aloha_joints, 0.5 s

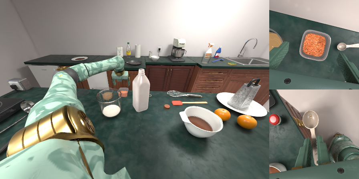R joints 139 28 -104 101 -116 129 77, 447 -163 372, 18 -29 -94, -84 -55 1, 12. L joints 22 90 -14 82 101 -90 -107, 421 683 167, 22 29 -93, 79 -62 -1, 101. Torso joints 337. Base. Head 55 32. Camera 118 74 535, 49 69 -53, 82 -57 0
[0.386, 1.570, -0.250, 1.435, 1.762, -1.575, -1.875, 0.92, 2.424, 0.487, -1.807, 1.757, -2.016, 2.251, 1.345, 0.11, 0.337, 0.000, 0.000, 0.000, 0.960, 0.558]

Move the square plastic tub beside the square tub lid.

[0.397, 1.415, -0.268, 1.354, 1.599, -1.511, -1.961, 0.92, 2.425, 0.487, -1.807, 1.758, -2.016, 2.251, 1.346, 0.08, 0.337, 0.000, 0.000, 0.000, 0.958, 0.558]
